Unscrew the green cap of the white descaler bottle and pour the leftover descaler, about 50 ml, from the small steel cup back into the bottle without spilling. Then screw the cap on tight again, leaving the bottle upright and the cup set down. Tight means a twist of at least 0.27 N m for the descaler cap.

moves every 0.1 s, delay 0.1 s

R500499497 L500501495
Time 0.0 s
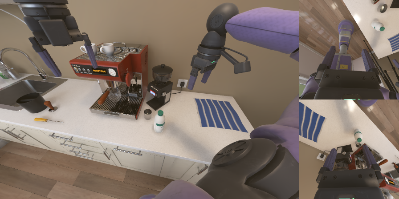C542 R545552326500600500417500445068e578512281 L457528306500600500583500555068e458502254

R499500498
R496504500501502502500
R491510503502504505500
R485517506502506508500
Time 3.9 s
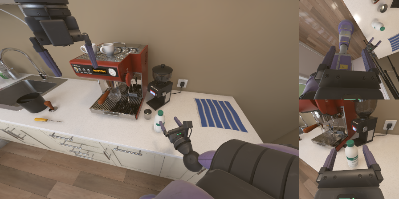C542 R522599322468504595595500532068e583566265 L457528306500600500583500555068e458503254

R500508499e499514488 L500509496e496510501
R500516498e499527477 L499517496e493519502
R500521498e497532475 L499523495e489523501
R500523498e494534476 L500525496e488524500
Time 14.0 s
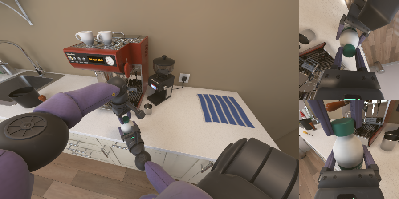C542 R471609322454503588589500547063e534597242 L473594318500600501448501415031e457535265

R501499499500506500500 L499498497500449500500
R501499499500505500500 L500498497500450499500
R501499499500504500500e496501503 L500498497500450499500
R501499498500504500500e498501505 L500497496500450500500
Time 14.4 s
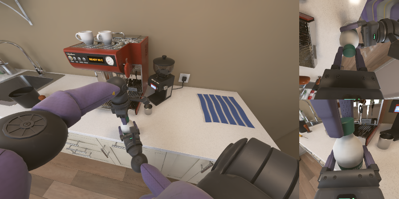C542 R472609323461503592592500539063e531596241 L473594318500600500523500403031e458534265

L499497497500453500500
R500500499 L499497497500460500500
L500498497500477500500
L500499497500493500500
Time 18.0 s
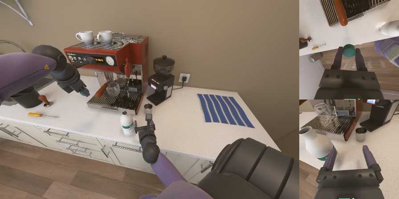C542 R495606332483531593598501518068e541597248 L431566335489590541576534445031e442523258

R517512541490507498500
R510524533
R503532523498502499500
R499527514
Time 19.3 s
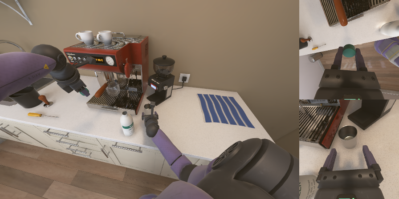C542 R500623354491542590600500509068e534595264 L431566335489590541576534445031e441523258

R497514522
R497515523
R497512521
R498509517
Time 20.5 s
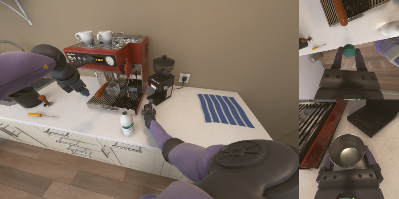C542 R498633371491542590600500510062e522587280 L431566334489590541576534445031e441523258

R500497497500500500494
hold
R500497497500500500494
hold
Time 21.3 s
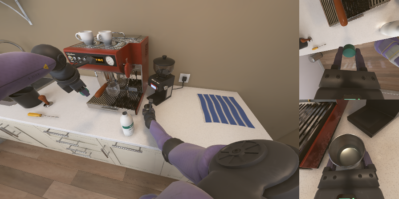C542 R498633370491542590600500510055e522587280 L431566334489590541576534445031e441523258

hold
R501494498
R501491498
R501484497
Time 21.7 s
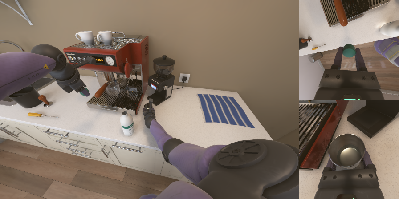C542 R499631371491542590600500510055e523588280 L431566334489590541576534445031e441523258

R500477496
R499471493
R499467490500499499500
R497467483500499497500
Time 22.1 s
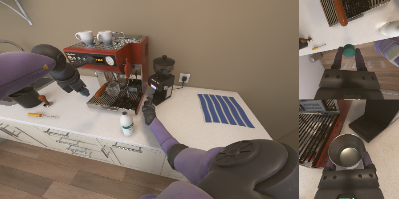C542 R498620368491543590599499510055e529591275 L431566334489590541576534445031e441523258

R495468476501498496500
R493471468501498495500
R492474463500498494500
R492476459500498493500e505506482
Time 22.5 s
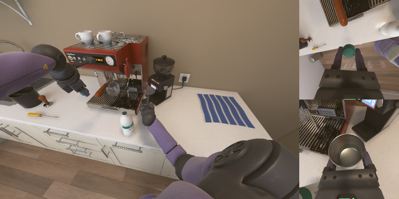C542 R495608355491543590599492514055e532594267 L431566334489591541576534445031e441523258

R491479459501498493500
R492480462501498492500
R493482466501498490500
R494485474501499487500
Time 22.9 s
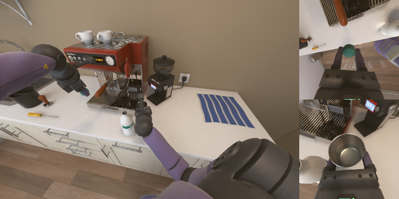C542 R491599338493544590596479518055e533596259 L431566335489590541576534445031e442523258

R495487482501499485500
R495490489501500483500
R496492495501500483500
R496494498501500484500
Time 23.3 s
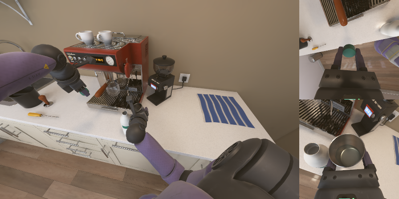C542 R489595333503544590588456519055e529596259 L431566335489590541576534445031e442523258

R496495498501500485500
R495495498501500486500
R495495498501500487500
R496496498501500490500
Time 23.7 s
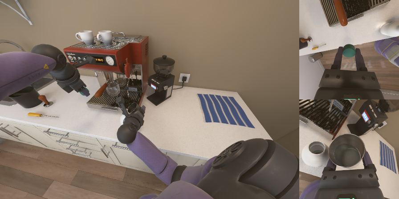C542 R487593333512541590576437518055e525595262 L431566335489590541576534445031e442523258

R496496499501500492500
R497497499501500494500
R499498498500500497500
R500499498500500499500
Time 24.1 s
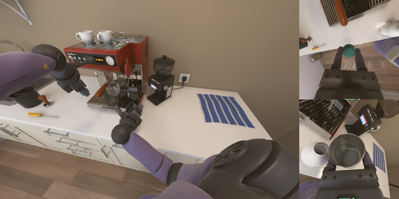C542 R486592333516539591570430518055e523595263 L431566335489590541576534445031e442523258

hold
hold
hold
hold
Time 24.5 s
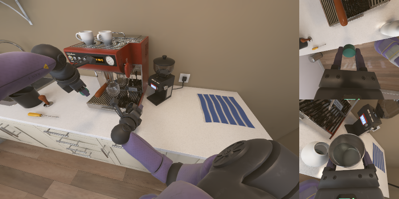C542 R486592333516539591569430517055e523595263 L431566335489590541576534445031e442523258

hold
R501499499
hold
hold
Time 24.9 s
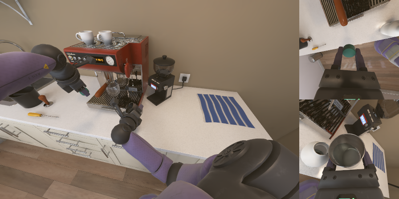C542 R486592333516539591569430517055e523595263 L431566335489590541576534445031e442523258

hold
hold
hold
hold
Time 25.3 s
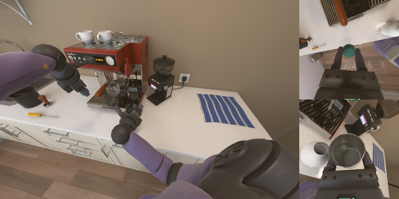C542 R486592333516539591569430517055e523595263 L431566335489590541576534445031e442523258

hold
hold
R500500499500500498500
R499502499500500496500
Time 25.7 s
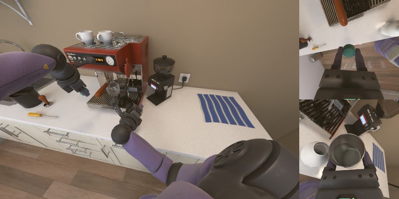C542 R486593333517539591569429517055e523595263 L431566335489590541576534445031e442523258

R499501499501500496500
R500500499501500496500
R500499498500500495500
R500498498500500495500
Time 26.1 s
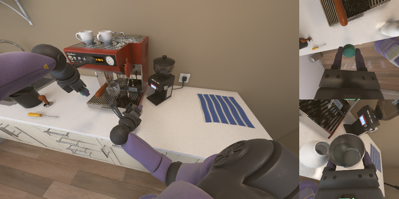C542 R485593333520537591563425517055e523594264 L431566335489590541576534445031e442523258

R500498499500500496500
R500498499500500497500
R501498498501500497500
R501498498501500497500
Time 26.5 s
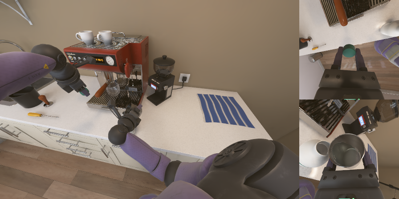C542 R485593333522535591559421517055e522594264 L431566335489590541576534445031e442523258

R501498499500500497500e498498507
R500498499500500498500
R500498499500500498500
hold
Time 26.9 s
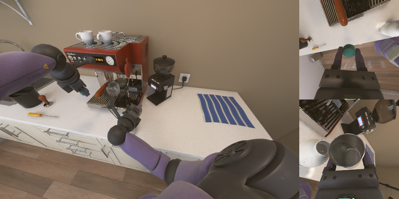C542 R485592334523535591556419517055e522594266 L431566335489590541576534445031e442523258

R501498498500500499500
R501498498500500498500
hold
R500499499501500499500
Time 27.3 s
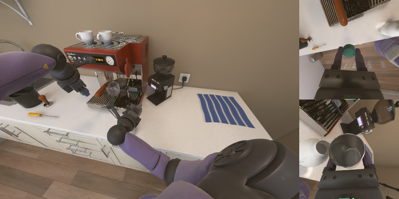C542 R486592333524534591554418517055e522594266 L431566335489590541576534445031e442523258

R500498498501500499500
R501498498500500498500
hold
R500498499500500499500
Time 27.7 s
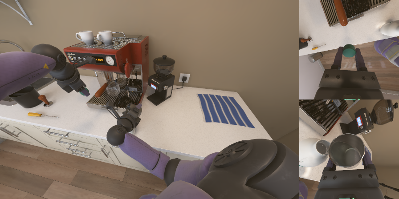C542 R486592333525533591552416517055e522594266 L431566335489590541576534445031e442523258

R500498499500500498500
hold
R500498498501500499500
R500498498501500498500
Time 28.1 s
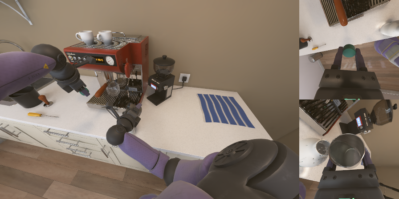C542 R486592333525533591551415516055e522594266 L431566335489590541576534445031e442523258

R501498499500500498500
hold
R500498498500500499500
R500498498500500498500
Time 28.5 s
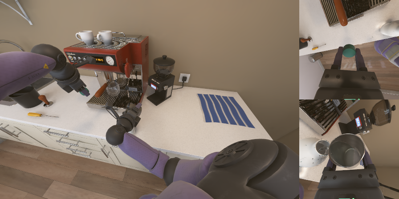C542 R486591333526532591549414516055e521593266 L431566335489590541576534445031e442523258

R501499498500500498500
R501499499501500498500
R500498499501500498500
hold
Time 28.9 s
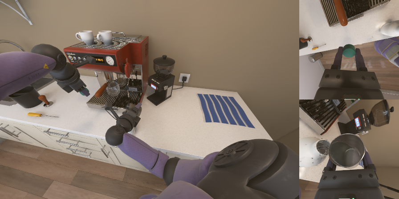C542 R486591334527531591546412516055e521593267 L431566335489590541576534445031e442523258

R501498498500500499500
R501498498500500498500
R501498498500500498500
R500498499500500498500
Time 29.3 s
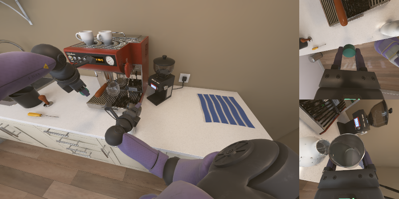C542 R486591333528530591544411516055e521593267 L431566335489590541576534445031e442523258

hold
R500499498500500499500
R501498498500500498500
R501498499500500498500
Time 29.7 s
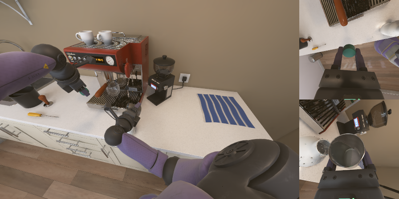C542 R486590333529530591541410516055e521593267 L431566335489590541576534445031e442523258

R500498499501500498500
R500498498501500498500
R500498498500500498500
R500498499500500498500
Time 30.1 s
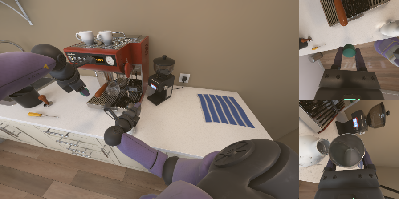C542 R486590333530528591538409516055e521593267 L431566335489590541576534445031e442523258

hold
R501498498500500498500
R501498498
R500498499500500498500
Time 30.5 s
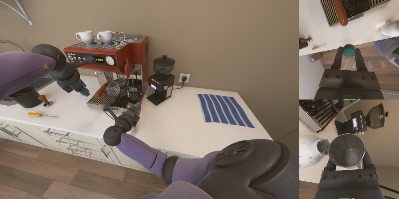C542 R486590333530528591536408516055e521593268 L431566335489590541576534445031e442523258

R500498499500500498500
R500498498501500498500
R501498498501500498500
R501498498500500498500
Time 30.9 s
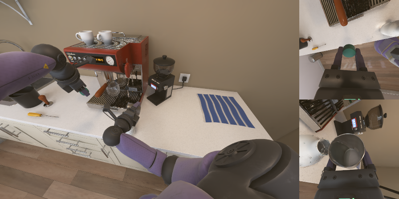C542 R486589333531526591533407515055e520593268 L431566335489590541576534445031e442523258

R501498499500500498500
R500498499500500498500
R500499499500500498500
R500499498500500498500
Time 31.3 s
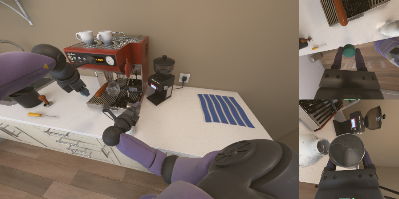C542 R485589334532525591530406516055e520593268 L431566335489590541576534445031e442523258

R500498498500500498500
R500497499501500498500
R500498499501500498500
R500498498500500497500
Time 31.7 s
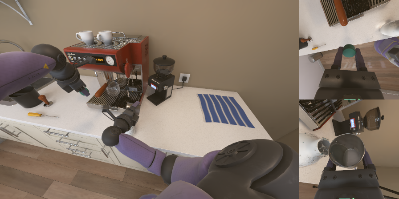C542 R485589334533524591527405515055e520592268 L431566335489590541576534445031e442523258

R501498498500500497500
R501498499500500498500
R500498499500500498500
R500498498500500498500
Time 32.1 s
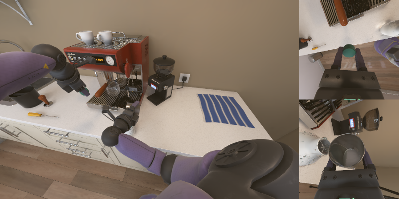C542 R485588334534523591523404515055e519592269 L431566335489590541576534445031e442523258

R500498498501500497500
R500498499501500497500
R500498499500500498500
R500498498500500498500
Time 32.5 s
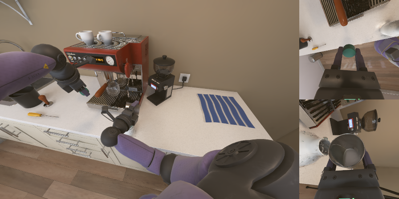C542 R485588334535521591519403515055e519592269 L431566335489590541576534445031e442523258

R500498498500500497500
R501497499500500497500
R501497499500500497500
R500498498501500497500
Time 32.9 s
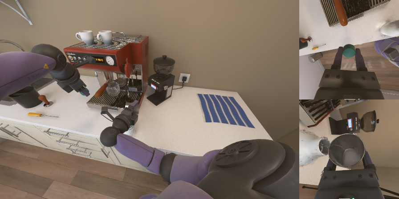C542 R485587334536519591515402515055e519592269 L431566335489590541576534445031e442523258

R500498498501500497500
R500498499500500497500
R500498499500500496500
R499497498500500496500
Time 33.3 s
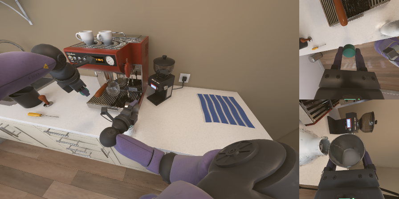C542 R485587333537517591509401514055e519592270 L431566335489590541576534445031e442523258

R499497498500500496500
R500497499501500497500
R500498499501500498500
hold
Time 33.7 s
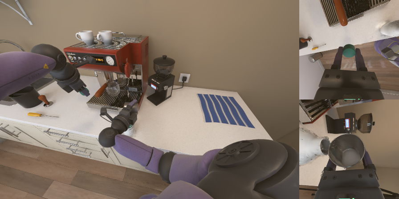C542 R484586333537514592505401514055e518591270 L431566335489590541576534445031e442523258

R501499498
hold
hold
hold
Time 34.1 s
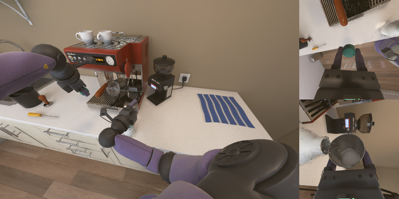C542 R484586333537514592504401514055e518591270 L431566335489590541576534445031e442523258

hold
hold
hold
hold
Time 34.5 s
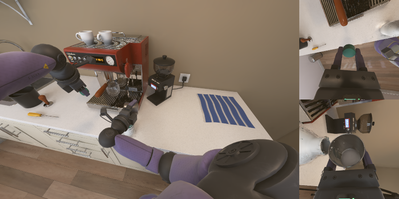C542 R484586333538514592504401514055e518591270 L431566335489590541576534445031e442523258

hold
hold
hold
hold
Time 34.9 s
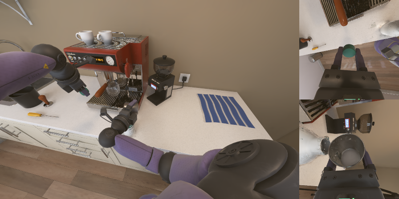C542 R484586333538514592504401514055e518591270 L431566335489590541576534445031e442523258

hold
hold
hold
hold
